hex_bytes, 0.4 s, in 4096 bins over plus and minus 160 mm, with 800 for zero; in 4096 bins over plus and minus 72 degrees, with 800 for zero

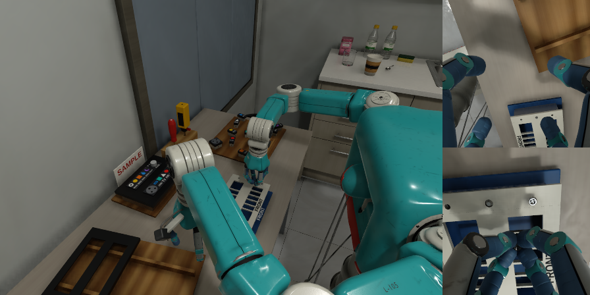R 117 666 718, 0 100 1, 27 1 -96, 5, tips 0 -8 123, 10 0 123, 0 10 124, -9 0 123. L -53 510 370, 1 100 0, -99 1 -17, 76, tips 0 45 123, 44 0 123, 0 -45 123, -44 0 123. Base. Camera 757, 0 59 81, 100 0 0

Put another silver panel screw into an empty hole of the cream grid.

56EBF8780800800800FFF80080080080080080080080080080080080080080080080080080064C800800800800800800800800800800800800800800800
